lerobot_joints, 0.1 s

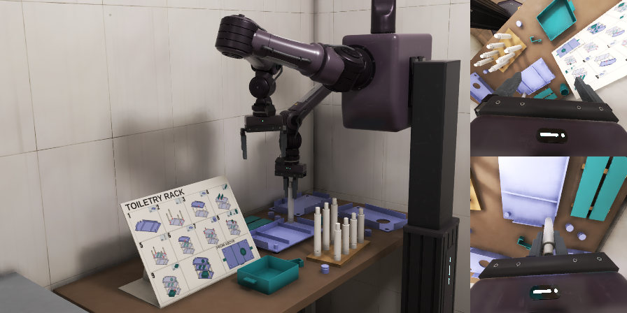R joints 85 24 -124 88 -53 -3 -126, 458 -128 126, 0 1 -100, 98 18 0, 21. L joints 122 55 -120 135 -75 10 122, 344 202 352, -1 0 -100, 71 71 -1, 110. Torso joints 874. Base. Camera -598 1539 685, 61 -77 -20, -79 -62 -3
{"right_j1.pos": 85.3, "right_j2.pos": 24.5, "right_j3.pos": -124.3, "right_j4.pos": 88.3, "right_j5.pos": -53.3, "right_j6.pos": -3.2, "right_j7.pos": -126.0, "right_grip.pos": 19, "left_j1.pos": 122.0, "left_j2.pos": 54.8, "left_j3.pos": -120.4, "left_j4.pos": 135.3, "left_j5.pos": -74.8, "left_j6.pos": 10.4, "left_j7.pos": 122.0, "left_grip.pos": 100, "t1.pos": 874.5, "forward.pos": 0.0, "left.pos": 0.0, "turn_left.pos": 0.0}

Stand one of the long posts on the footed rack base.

{"right_j1.pos": 85.3, "right_j2.pos": 24.4, "right_j3.pos": -124.3, "right_j4.pos": 88.3, "right_j5.pos": -53.4, "right_j6.pos": -3.0, "right_j7.pos": -126.0, "right_grip.pos": 36, "left_j1.pos": 122.1, "left_j2.pos": 54.8, "left_j3.pos": -120.4, "left_j4.pos": 135.4, "left_j5.pos": -74.8, "left_j6.pos": 10.4, "left_j7.pos": 122.0, "left_grip.pos": 100, "t1.pos": 874.5, "forward.pos": -0.1, "left.pos": -0.1, "turn_left.pos": 0.0}
